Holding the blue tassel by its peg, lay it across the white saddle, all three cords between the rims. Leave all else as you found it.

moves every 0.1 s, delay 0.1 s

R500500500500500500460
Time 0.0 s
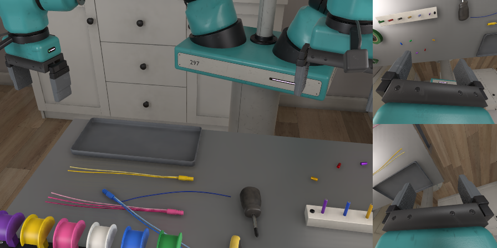C534 R430596411500600500410500543094 L558577374500600500410500544094

R502501498500498500460
R505502495500495500460
R509503489500490500460
R513505484500485500460
R516506481500482500460
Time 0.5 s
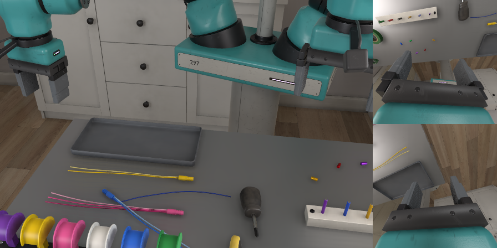C534 R433597407500600500406500533059 L558577374500600500410500544094

R517506480500481500500
R517507480500481500500
R517507481500481500500
R517508481500481500500
R517508480499481500500
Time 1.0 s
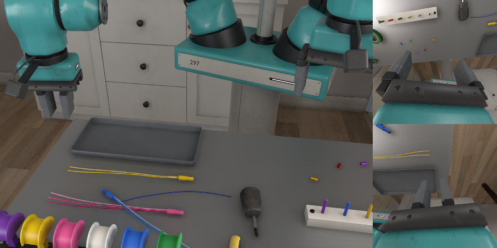C534 R443600397500600501400500497024 L558577374500600500410500544094

R517508480499481500500
R516508482500482500500
R516509481500482500500
R516510481500481500500
R515511482500481500500
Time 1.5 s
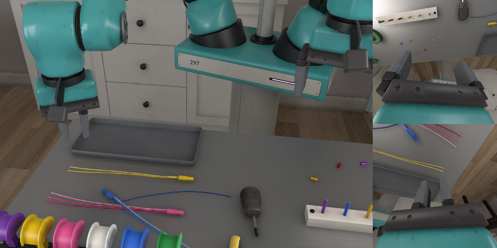C534 R453606385500600501409501458024 L558577374500600500410500544094

R515511482499481500500
R516512482499481500500
R515513483500482500500
R512512486500485500500
R508508491500489500500
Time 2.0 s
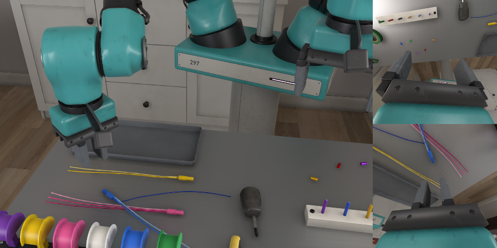C534 R461612376500600500429501430024 L558577374500600500410500544094

R504504495500494500500
R502502498
hold
R500500500
R500500500500500500497
R501502499
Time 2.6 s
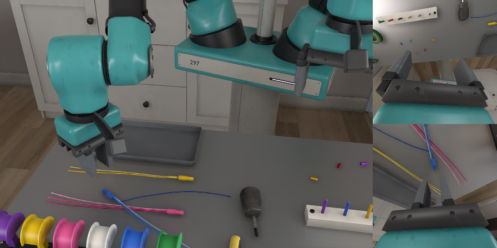C534 R462614375500600500433501426022 L558577374500600500410500544094

R502504498500499500497
R504509495499498501497
R506513493499498501500
R506517493500498500500
R504517494
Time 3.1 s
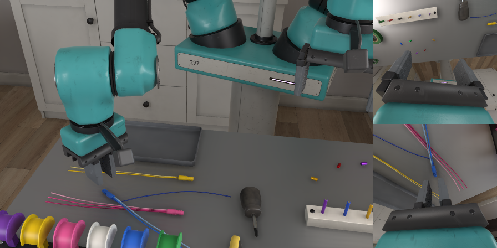C534 R465618372500600500435500424018 L558577374500600500410500544094

R503516496500499500500
R502514498
R500510499
R500508499
R500505500
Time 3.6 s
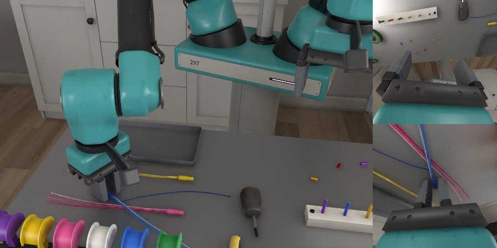C534 R466626371500600500436500423018 L558577374500600500410500544094

R500502500
hold
R501501500500500500497
hold
R500502500500500500497
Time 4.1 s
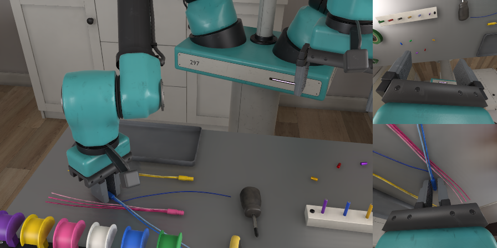C534 R466626371500600499436499423015 L558577374500600500410500544094

hold
R500501501501500500497
hold
R501502500500500500497
hold
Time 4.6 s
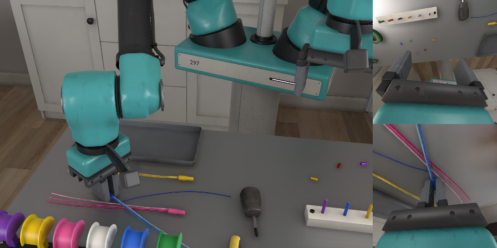C534 R466626371500600499436499423008 L558577374500600500410500544094

hold
R500501501
hold
hold
hold
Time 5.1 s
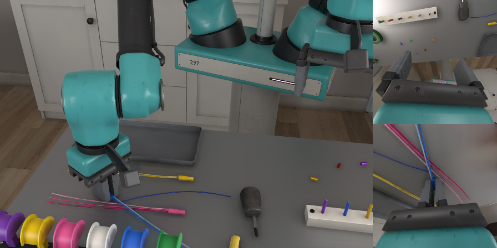C534 R466626371500600499436499423008 L558577374500600500410500544094

hold
hold
R502496500
R503489499501501500500
R505481497
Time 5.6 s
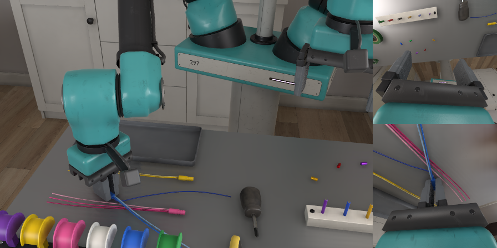C534 R466624371500600500435500424008 L558577374500600500410500544094

R507476495500502500500
R509469493499503500500
R510463492499503500500
R510455491500503500500
R508450490500504500500
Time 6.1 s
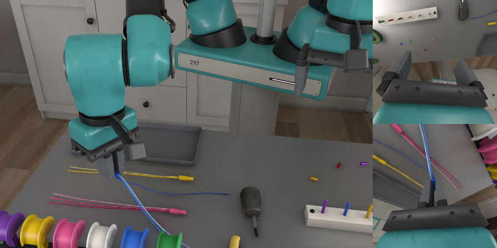C534 R471606367499600499432499427008 L558577374500600500410500544094

R505447490499504500500
R502449491499504500500
R497449491500504500500
R491449492500504499500
R489454494499504499500
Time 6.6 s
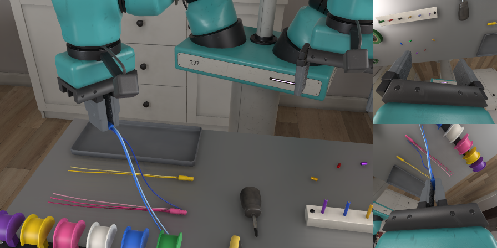C534 R471577362500600498426498433008 L558577374500600500410500544094

R489460495499503500500
R489468496500503500500
R490475497500502500500
R492482498500501500500
R494487499500501500500
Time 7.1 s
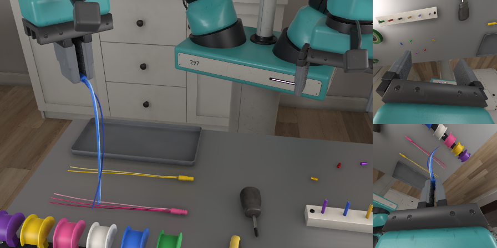C534 R465559360500600497423498436008 L558577374500600500410500544094

R497494499
hold
R500500500
hold
hold
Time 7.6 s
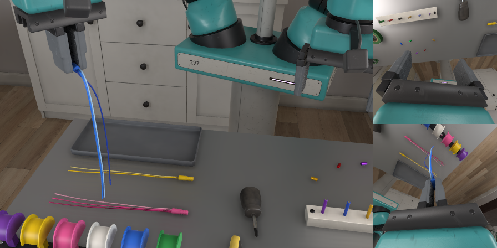C534 R465558359500600497423498437008 L558577374500600500410500544094

hold
hold
hold
hold
hold
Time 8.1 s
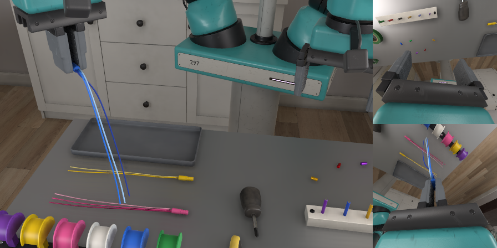C534 R465558359500600497423498437008 L558577374500600500410500544094

hold
hold
hold
hold
hold
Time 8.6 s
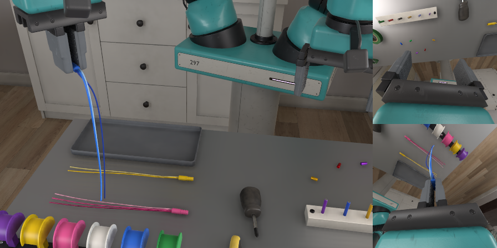C534 R465558359500600497423498437008 L558577374500600500410500544094

hold
hold
hold
hold
hold
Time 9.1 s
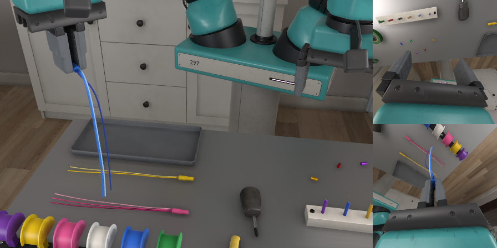C534 R465558359500600497423498437008 L558577374500600500410500544094

hold
hold
hold
hold
hold
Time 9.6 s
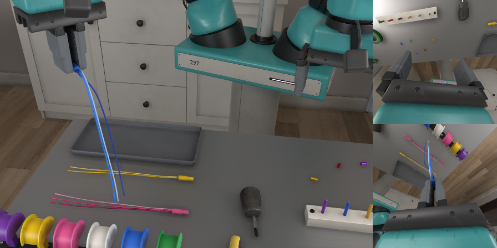C534 R465558359500600497423498437008 L558577374500600500410500544094

hold
hold
hold
hold
hold
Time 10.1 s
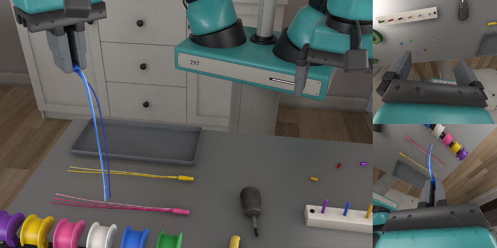C534 R465558359500600497423498437008 L558577374500600500410500544094

hold
hold
hold
hold
hold
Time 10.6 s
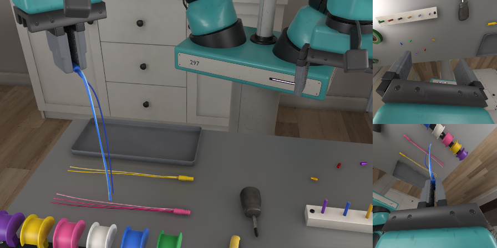C534 R465558359500600497423498437008 L558577374500600500410500544094

hold
hold
hold
hold
hold
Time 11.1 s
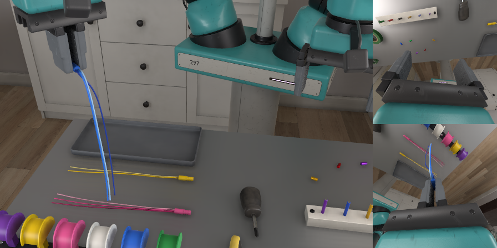C534 R465558359500600497423498437008 L558577374500600500410500544094

hold
hold
hold
R498500494496500501500
R497500487492500502500
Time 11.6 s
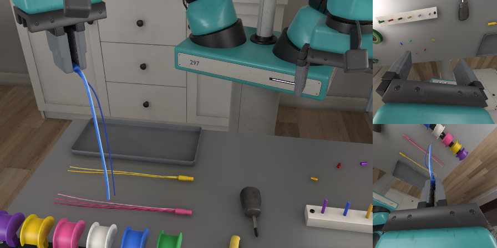C534 R464558358500600494423496437008 L558577374500600500410500544094

R495499479488499502500
R493500471484499503500
R491501468482499503500
R492502466481499503500
R492503465480499504500
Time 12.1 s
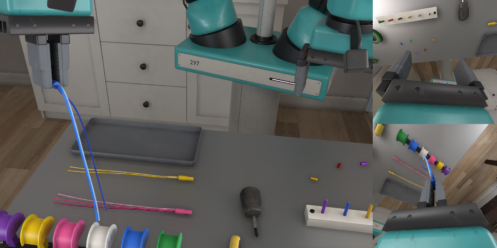C534 R461558345496595469424477439008 L558577374500600500410500544094

R491505464480499504500
R491508465481499504500
R492513466481499504500
R493523470484499503500
R494534476489499502500
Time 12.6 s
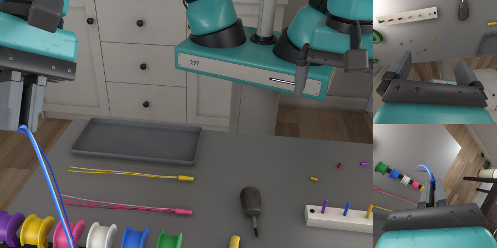C534 R457565325491577436428451451008 L558577374500600500410500544094

R498542490499499501500
R501543505508500499500
R504535517514500498500
R504525524518500497500
R505518527519500497500
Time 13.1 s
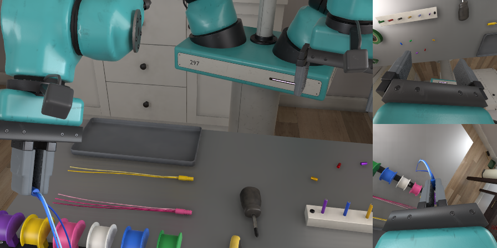C534 R457584329493586449427461444008 L558577374500600500410500544094

R506515529519500497500
R507513531519501497500
R507515531520501496500
R507518530520502496500
R506522529519504497500
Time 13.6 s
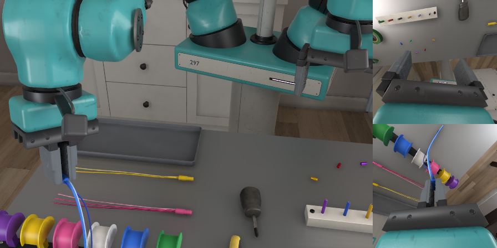C534 R461593345498599483425487436008 L558577374500600500410500544094

R505526526515506497500
R504530522511507498500
R504532516506508499500
R504532511502508499500
R505529507500508500500
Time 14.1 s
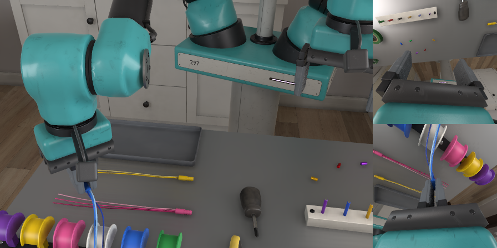C534 R463609355500600500416500445008 L558577374500600500410500544094

R506527503500508500500
R507524500500507500500
R506523499500506500500
R506519498500505500500
R506517498500505500500
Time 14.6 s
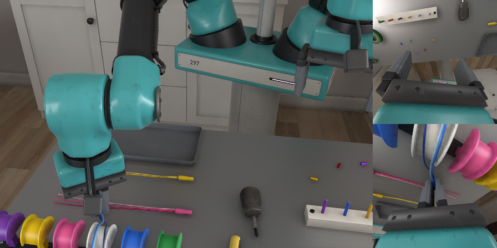C534 R466622356499600500410499456008 L558577374500600500410500544094

R505514498500504500500
R504510498500503500500
R502505498
hold
hold
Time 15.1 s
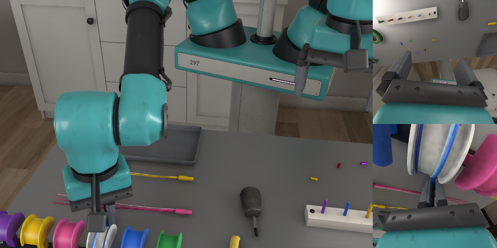C534 R468626355499600500408499461008 L558577374500600500410500544094

hold
hold
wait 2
R500501500500500500506
hold
hold
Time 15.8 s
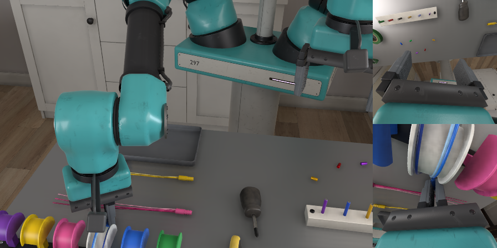C534 R468626355499600500408499461012 L558577374500600500410500544094

hold
R500499500500500500504
R500495500
R500488501500501500503
R501479502500503500500
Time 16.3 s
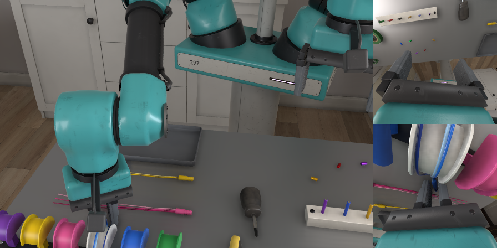C534 R468625355499600500408499461021 L558577374500600500410500544094

R501471504500506500533
R501465508500510500500
R501464511500513499540
R502467512500515499540
R502473512500516500540
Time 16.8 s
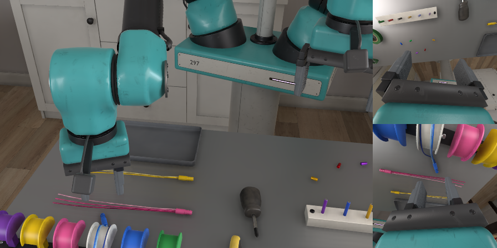C534 R468608359500600500402500478052 L558577374500600500410500544094

R502476512500516500538
R502480511500515500500
R501486508500511500500
R501492505500506500500
hold
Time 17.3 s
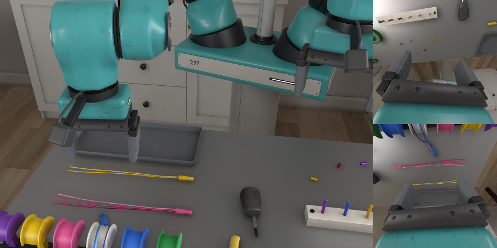C534 R469597364499600499400499502092 L558577374500600500410500544094

R500499501500501500500
hold
hold
hold
hold
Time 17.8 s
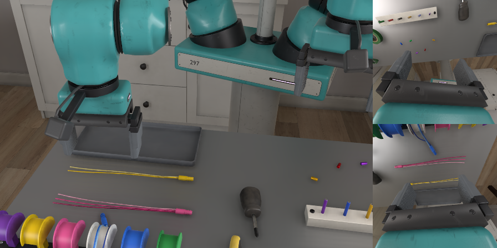C534 R469597365499600499400499505094 L558577374500600500410500544094

hold
hold
hold
hold
hold
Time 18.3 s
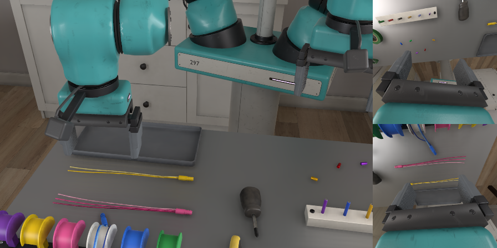C534 R469597365499600499400499505094 L558577374500600500410500544094

done
